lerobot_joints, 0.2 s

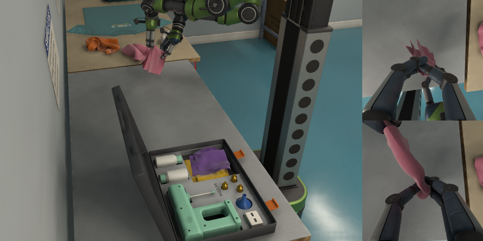R joints 28 -9 100 46 -90 42, 479 -300 120, 55 0 -84, 13 -99 8, 0, tips 0 -8 147, 12 6 147, -12 5 148. L joints -43 43 45 34 -67 109, 543 -269 195, 9 1 -100, -25 -97 -4, 0, tips 0 -1 142, 12 2 146, -12 -12 145. Torso joints 782. Base. Camera 757 1422 884, -18 -81 -56, -98 21 0
{"right_j1.pos": 27.6, "right_j2.pos": -9.2, "right_j3.pos": 99.9, "right_j4.pos": 46.2, "right_j5.pos": -90.1, "right_j6.pos": 42.1, "right_grip.pos": 0, "right_thumb_x.pos": 0.0, "right_thumb_y.pos": -7.6, "right_thumb_z.pos": 146.6, "right_index_x.pos": 11.5, "right_index_y.pos": 5.6, "right_index_z.pos": 147.3, "right_middle_x.pos": -11.5, "right_middle_y.pos": 5.5, "right_middle_z.pos": 147.8, "left_j1.pos": -42.7, "left_j2.pos": 42.6, "left_j3.pos": 44.8, "left_j4.pos": 33.6, "left_j5.pos": -67.2, "left_j6.pos": 108.6, "left_grip.pos": 0, "left_thumb_x.pos": 0.0, "left_thumb_y.pos": -0.9, "left_thumb_z.pos": 142.1, "left_index_x.pos": 11.5, "left_index_y.pos": 1.8, "left_index_z.pos": 145.6, "left_middle_x.pos": -11.5, "left_middle_y.pos": -12.2, "left_middle_z.pos": 144.6, "t1.pos": 782.0, "forward.pos": 0.0, "left.pos": 0.0, "turn_left.pos": 0.0}

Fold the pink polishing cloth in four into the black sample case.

{"right_j1.pos": 27.5, "right_j2.pos": -9.5, "right_j3.pos": 100.2, "right_j4.pos": 46.2, "right_j5.pos": -90.1, "right_j6.pos": 42.2, "right_grip.pos": 0, "right_thumb_x.pos": 0.0, "right_thumb_y.pos": 22.1, "right_thumb_z.pos": 128.0, "right_index_x.pos": 11.5, "right_index_y.pos": -17.4, "right_index_z.pos": 134.8, "right_middle_x.pos": -11.5, "right_middle_y.pos": -18.4, "right_middle_z.pos": 134.6, "left_j1.pos": -42.7, "left_j2.pos": 42.6, "left_j3.pos": 44.8, "left_j4.pos": 33.6, "left_j5.pos": -67.2, "left_j6.pos": 108.6, "left_grip.pos": 0, "left_thumb_x.pos": 0.0, "left_thumb_y.pos": -20.0, "left_thumb_z.pos": 129.5, "left_index_x.pos": 11.5, "left_index_y.pos": 20.0, "left_index_z.pos": 135.1, "left_middle_x.pos": -11.5, "left_middle_y.pos": 0.0, "left_middle_z.pos": 139.4, "t1.pos": 782.0, "forward.pos": 0.0, "left.pos": -0.1, "turn_left.pos": 0.0}
